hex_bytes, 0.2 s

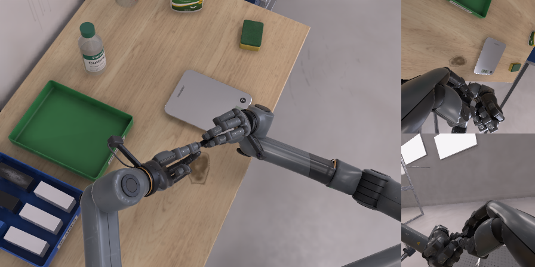R 94 959 454, -86 -11 -50, 20 -97 -12, 7, tips 17 37 122, 25 60 123, 6 60 123, -14 43 57. L 58 955 434, 84 -1 55, 8 -99 -14, 11, tips 16 -34 123, 25 -63 124, 6 -60 123, -13 -41 59. Camera 1223, 7 89 44, 100 -8 0

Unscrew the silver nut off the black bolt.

7F47F38067A78912EBFF08008008008008008008008008008008008008117FC7F980E814439FFF80C7DB7E780080E7F28008247F6800800800
